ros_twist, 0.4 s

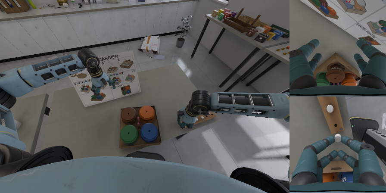R 338 -185 88, 0 0 -100, -99 -12 0, 10, tips 19 -13 131, 19 14 131, -19 7 129, -19 -7 129. L 463 278 152, 0 0 -100, 83 -55 0, 79, tips 19 48 131, 19 -47 131, -19 -48 131, -19 48 131. Base. Head 6 56. Camera 123 7 633, 55 6 -83, 10 -100 0

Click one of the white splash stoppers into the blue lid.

right_twist: {linear: {x: -0.062, y: 0.191, z: 0.079}, angular: {x: -0.01, y: -0.01, z: -0.55}}
right_gripper: {position: 0.000}
right_thumb: {thumb_x: 0.000, thumb_y: 0.014, thumb_z: -0.006}
right_index: {index_x: 0.000, index_y: -0.018, index_z: -0.010}
right_middle: {middle_x: 0.000, middle_y: -0.018, middle_z: -0.008}
right_ring: {ring_x: 0.000, ring_y: 0.017, ring_z: -0.009}
left_twist: {linear: {x: 0.001, y: 0.001, z: -0.001}, angular: {x: 0.00, y: 0.00, z: 0.00}}
left_gripper: {position: 0.079}
left_thumb: {thumb_x: 0.000, thumb_y: 0.000, thumb_z: 0.000}
left_index: {index_x: 0.000, index_y: 0.000, index_z: 0.000}
left_middle: {middle_x: 0.000, middle_y: 0.000, middle_z: 0.000}
left_ring: {ring_x: 0.000, ring_y: 0.000, ring_z: 0.000}
cmd_vel: {linear: {x: 0.000, y: 0.000}, angular: {z: 0.000}}
head: {pan: 0.00, tilt: 0.00}
